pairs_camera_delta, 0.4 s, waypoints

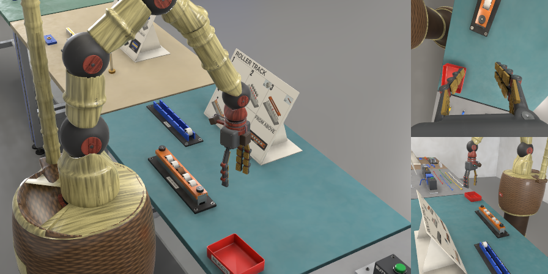R 88 114 1981, 0 84 54, 60 -43 68, 81. Camera 1372, 0 -84 -55

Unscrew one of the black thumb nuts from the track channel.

position x=-67 y=-9 z=+65 rotation rx=+0.2 ry=+38.2 rz=+24.4 grip=-44
